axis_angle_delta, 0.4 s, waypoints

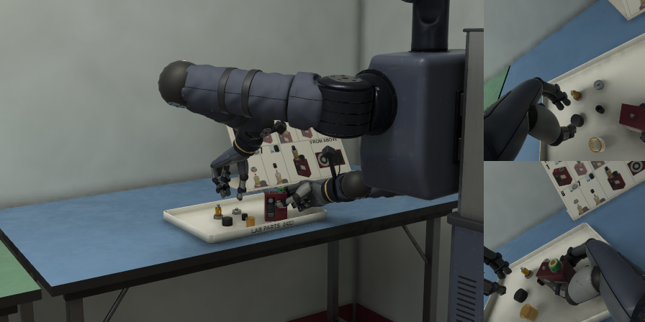R 510 -3 51, 54 73 -42, 80 -60 0, 23, tips 16 27 124, 25 65 126, 6 66 125, -10 43 56, -22 42 51. L 556 114 87, 1 0 -100, -99 -16 -1, 33, tips 14 -23 124, 24 -71 125, 6 -71 125, -10 -40 61, -22 -39 55. Base. Camera -810 1141 532, 77 -60 -21, -62 -79 -2

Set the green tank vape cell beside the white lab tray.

right position: 0.1 0.0 0.0; rotation: 0.07 0.17 0.98 0.2; gripper: 0.8; thumb: 0.4 3.1 -1.2; index: -0.3 -1.9 -0.7; middle: -0.1 -1.2 -0.4; ring: 0.0 -0.1 0.0; little: 0.1 -0.1 0.1
left position: -3.0 -7.6 4.3; rotation: 0.01 0.04 -1.00 12.8; gripper: 3.4; thumb: 0.0 -0.1 0.0; index: 0.0 0.0 0.0; middle: 0.0 0.1 0.0; ring: 0.0 0.0 0.3; little: 0.0 -0.1 0.3
base: 0.0 0.0 0.0
